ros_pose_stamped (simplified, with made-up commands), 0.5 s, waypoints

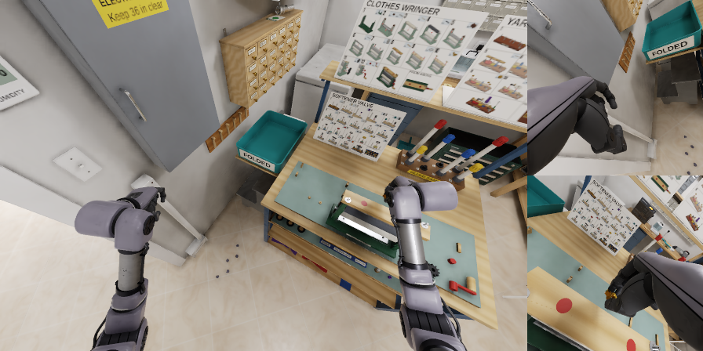R 548 -470 263, 2 -2 -100, 88 -47 2, 10, tips 15 31 125, 21 56 126, 5 57 126, -12 42 57, -28 40 52. L 487 357 290, 4 3 -100, -99 -14 -4, 17, tips 16 -24 108, 23 -69 110, 5 -44 74, -11 -40 66, -27 -38 60. Base. Head 0 55. Camera 232 0 852, 57 0 -82, 0 -100 0
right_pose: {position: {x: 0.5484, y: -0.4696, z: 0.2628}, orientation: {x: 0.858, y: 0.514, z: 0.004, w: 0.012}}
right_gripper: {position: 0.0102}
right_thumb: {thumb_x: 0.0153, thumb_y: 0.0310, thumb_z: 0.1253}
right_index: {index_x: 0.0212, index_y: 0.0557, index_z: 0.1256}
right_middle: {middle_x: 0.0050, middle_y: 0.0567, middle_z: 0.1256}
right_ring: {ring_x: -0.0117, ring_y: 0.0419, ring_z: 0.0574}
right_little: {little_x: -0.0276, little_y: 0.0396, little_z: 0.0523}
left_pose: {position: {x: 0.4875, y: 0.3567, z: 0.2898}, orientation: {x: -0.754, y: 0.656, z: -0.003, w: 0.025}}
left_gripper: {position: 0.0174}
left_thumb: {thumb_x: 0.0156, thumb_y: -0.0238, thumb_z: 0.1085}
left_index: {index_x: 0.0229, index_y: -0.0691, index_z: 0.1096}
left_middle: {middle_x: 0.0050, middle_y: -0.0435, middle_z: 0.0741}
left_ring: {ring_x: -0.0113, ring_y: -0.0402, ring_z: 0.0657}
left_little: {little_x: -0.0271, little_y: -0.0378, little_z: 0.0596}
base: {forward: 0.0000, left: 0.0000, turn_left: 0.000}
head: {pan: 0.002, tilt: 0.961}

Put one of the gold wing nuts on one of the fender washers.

right_pose: {position: {x: 0.5517, y: -0.3544, z: 0.2768}, orientation: {x: 0.857, y: 0.515, z: 0.009, w: 0.015}}
right_gripper: {position: 0.0001}
right_thumb: {thumb_x: 0.0161, thumb_y: 0.0404, thumb_z: 0.1230}
right_index: {index_x: 0.0211, index_y: 0.0510, index_z: 0.1243}
right_middle: {middle_x: 0.0050, middle_y: 0.0523, middle_z: 0.1238}
right_ring: {ring_x: -0.0115, ring_y: 0.0417, ring_z: 0.0576}
right_little: {little_x: -0.0272, little_y: 0.0390, little_z: 0.0524}
left_pose: {position: {x: 0.4875, y: 0.3571, z: 0.2900}, orientation: {x: -0.754, y: 0.656, z: -0.003, w: 0.025}}
left_gripper: {position: 0.0176}
left_thumb: {thumb_x: 0.0156, thumb_y: -0.0240, thumb_z: 0.1085}
left_index: {index_x: 0.0231, index_y: -0.0696, index_z: 0.1095}
left_middle: {middle_x: 0.0050, middle_y: -0.0437, middle_z: 0.0737}
left_ring: {ring_x: -0.0115, ring_y: -0.0398, ring_z: 0.0651}
left_little: {little_x: -0.0271, little_y: -0.0377, little_z: 0.0597}
